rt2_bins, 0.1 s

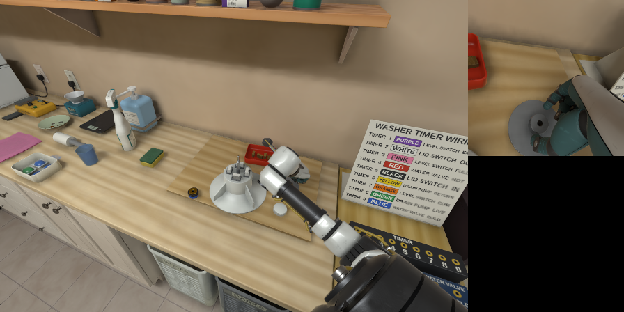R 398 -544 945, 20 -1 -98, -6 -100 0, 26, tips 15 18 124, 15 76 125, 6 43 74, -10 41 66, -22 39 59. Base. Head -35 40. Camera 62 -54 1537, 63 -44 -65, -57 -82 0

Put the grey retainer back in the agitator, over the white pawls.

0 128 128 126 128 128 128 185 128 128 128 128 128 128 128 128 128 128 128 128 128 128 128 128 128 128 128 128
